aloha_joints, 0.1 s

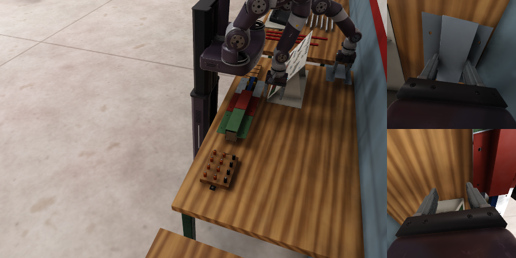R joints -14 26 33 134 0 -13 -77, 258 -140 1023, 0 0 -100, -100 0 0, 68. L joints 14 78 5 50 -1 47 -103, 585 323 957, -1 1 -100, 100 2 -1, 57. Torso joints 899. Base. Camera 316 -1334 1855, -28 68 -68, 93 36 -2
[0.247, 1.357, 0.095, 0.864, -0.010, 0.826, -1.790, 0.60, -0.237, 0.450, 0.570, 2.334, -0.001, -0.220, -1.338, 0.72, 0.899, 0.000, 0.000, 0.000]

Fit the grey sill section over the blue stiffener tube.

[0.253, 1.156, 0.141, 1.031, -0.010, 0.820, -1.796, 0.49, -0.237, 0.450, 0.571, 2.334, -0.001, -0.222, -1.337, 0.72, 0.899, 0.000, 0.000, 0.000]
